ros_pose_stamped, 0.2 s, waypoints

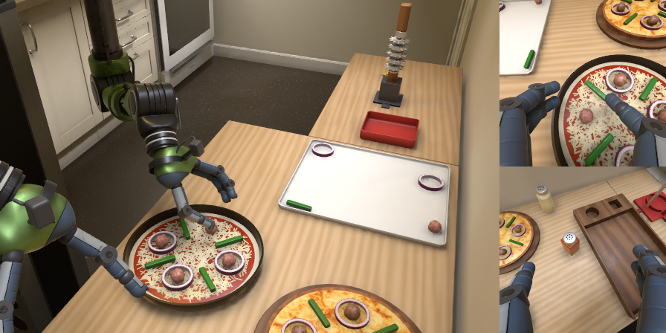R 472 -453 1026, 58 -35 -74, -42 -90 10, 126, tips 0 -75 146, 12 74 147, -12 74 147. L 472 -65 873, 72 0 -69, -11 -99 -12, 60, tips 0 39 146, 12 -38 146, -12 -38 147. Base. Camera 741 -688 1439, -26 78 -57, 95 32 0
right_pose: {position: {x: 0.4721, y: -0.4532, z: 1.0265}, orientation: {x: 0.915, y: -0.182, z: 0.340, w: 0.121}}
right_gripper: {position: 0.1261}
right_thumb: {thumb_x: 0.0000, thumb_y: -0.0749, thumb_z: 0.1456}
right_index: {index_x: 0.0115, index_y: 0.0737, index_z: 0.1467}
right_middle: {middle_x: -0.0115, middle_y: 0.0736, middle_z: 0.1467}
left_pose: {position: {x: 0.4716, y: -0.0651, z: 0.8733}, orientation: {x: -0.916, y: 0.076, z: -0.392, w: 0.034}}
left_gripper: {position: 0.0601}
left_thumb: {thumb_x: 0.0000, thumb_y: 0.0390, thumb_z: 0.1455}
left_index: {index_x: 0.0115, index_y: -0.0381, index_z: 0.1462}
left_middle: {middle_x: -0.0115, middle_y: -0.0382, middle_z: 0.1471}
base: {forward: 0.0000, left: 0.0000, turn_left: 0.000}

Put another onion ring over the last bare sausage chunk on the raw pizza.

right_pose: {position: {x: 0.4720, y: -0.4532, z: 1.0266}, orientation: {x: 0.915, y: -0.182, z: 0.340, w: 0.122}}
left_pose: {position: {x: 0.5248, y: -0.0227, z: 0.8751}, orientation: {x: -0.915, y: 0.052, z: -0.398, w: 0.045}}
left_gripper: {position: 0.0604}
left_thumb: {thumb_x: 0.0000, thumb_y: 0.0393, thumb_z: 0.1455}
left_index: {index_x: 0.0115, index_y: -0.0385, index_z: 0.1462}
